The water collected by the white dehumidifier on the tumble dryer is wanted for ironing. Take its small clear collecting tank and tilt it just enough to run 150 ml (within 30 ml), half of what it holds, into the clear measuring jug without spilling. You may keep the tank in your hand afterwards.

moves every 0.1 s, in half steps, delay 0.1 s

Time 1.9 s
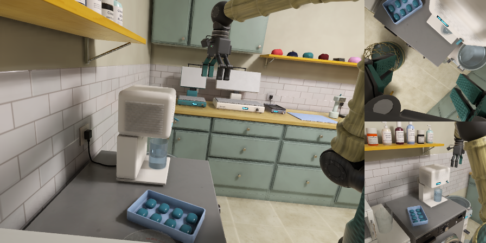C516 R531514463500600500464500593112e610449372

hold
R499506504502502501500
R499514514506502505500
R494530531514506508500
R490548548521510512500
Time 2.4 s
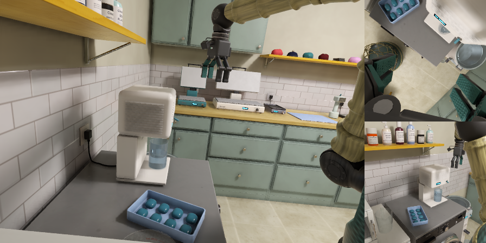C516 R530517467497600505466494594112e609449372

R487562559526512515500e488506493
R485568565530512521500e486508492
R487570566528514522500e475512486
R486570563528514522500e469514488
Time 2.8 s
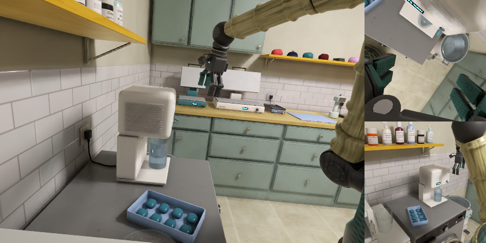C516 R527532481485596525478472593112e604451370

R486572560528514522500
R486574560529514525500
R485574555528514526500
R485576552526514525500
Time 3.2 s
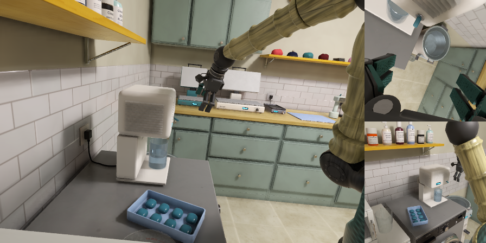C516 R524548494473585545494451587112e598453373

R483578548524512528500
R482580542519512530500
R487580536517512531500
R484580523514510534500e524468671
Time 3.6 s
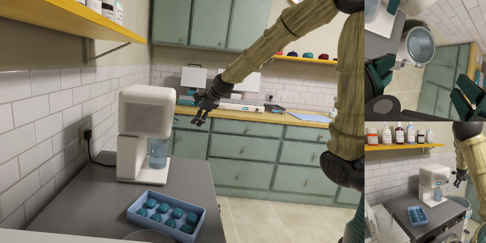C516 R520565503461570560513440579112e596448392

R481580508509506537500e528478689
R479576494502500537500e517496680
R480568477495494536500e510510660
R479558461489488534500e510516637
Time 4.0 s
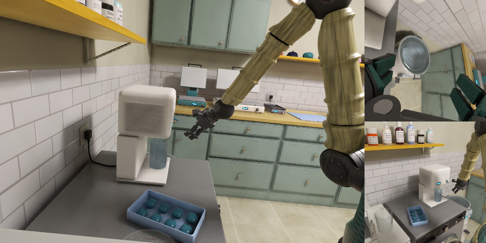C516 R516582503446556562531444577112e599447428

R484546452485484532500e512520618
R485538448481482528500e512520598
R486530446479478524500e506518571
R489524446477476520500e500514548
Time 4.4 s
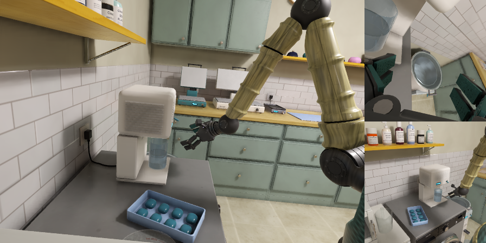C516 R513590492428550547530462587112e600451447

R491520447476474517500e498514539
R491516453478472516500e496514535
R492516458477470513500e496516535
R492516461479468511500e496516538
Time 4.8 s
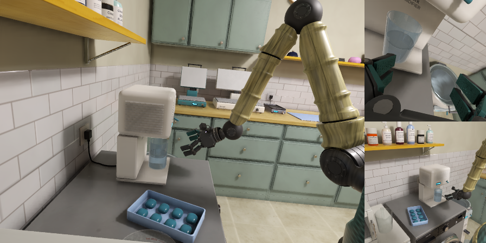C516 R511594482415547523515480597112e599454454

R493514467480468510500e495518542
R494514475482468506500e493520545
R494514485484468505500e493522548
R495516494485466503500e493526548
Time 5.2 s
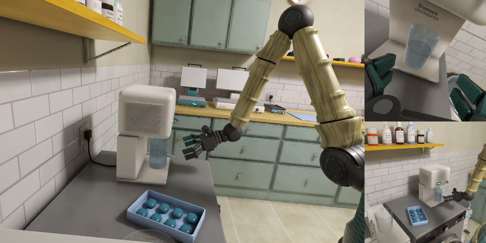C516 R509597476410543496493494600112e597458463

R496514499489472501500e490524535
R498510503493482499500e486516517
R499504502497490500500e488508506
hold
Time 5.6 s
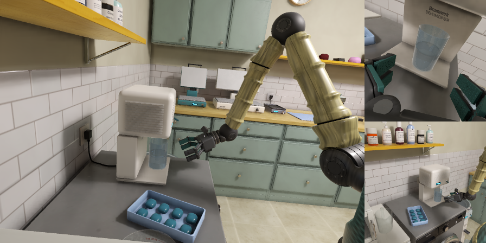C516 R508600476412542480478500598112e595462468

hold
hold
hold
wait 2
R491500495e484502488
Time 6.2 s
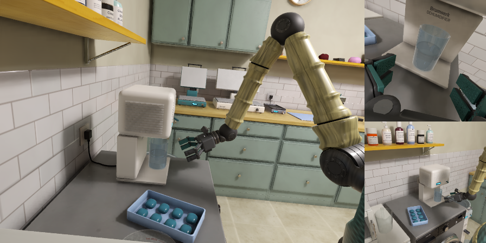C516 R508600476412542480478500597112e595462468

R478506493e461506475
R456514488e427514451
R440518486e401522425
R428516482e395528411
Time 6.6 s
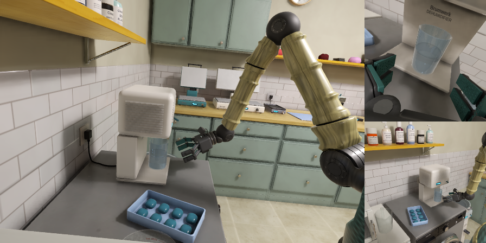C516 R502602475412542480478500597112e580464457

R429514480e418528429
R439510483e451522462
R451504488
R460502489
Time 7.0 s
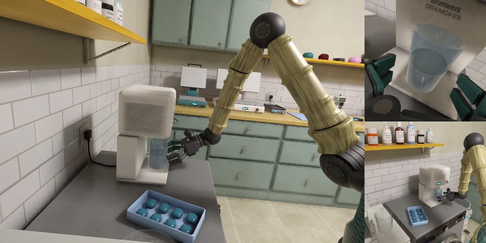C516 R487605471412542480478500597112e568469447

R466500491
R472500494
R478500496
hold
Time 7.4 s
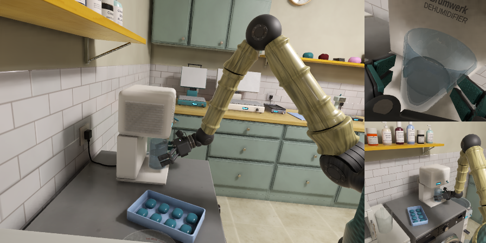C516 R480605470412542480478500597112e565471446

R497498498
hold
hold
R501498498500500500463
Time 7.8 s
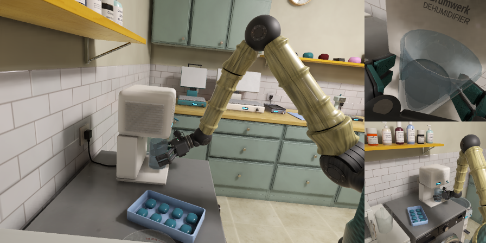C516 R479605469412542480478500597112e565471446

hold
hold
hold
hold
